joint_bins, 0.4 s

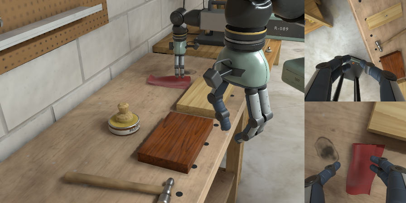R joints 48 90 154 -5 -89 -110, 423 -615 54, -4 -7 -100, 46 88 -8, 71, tips 0 -45 145, 12 43 147, -12 43 146. L joints 4 112 267 1 -111 105, 690 213 307, 2 -1 -100, 32 -95 2, 21, tips 0 20 145, 12 -18 146, -12 -18 146. Torso joints 664. Camera 969 613 615, -28 -84 -47, -94 34 -5

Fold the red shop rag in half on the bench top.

132 128 168 143 123 156 100 128 135 128 128 122 128 128 122 128 128 128 128 128 128 128 42 128 128 128 128 128 128 128 128 128 128
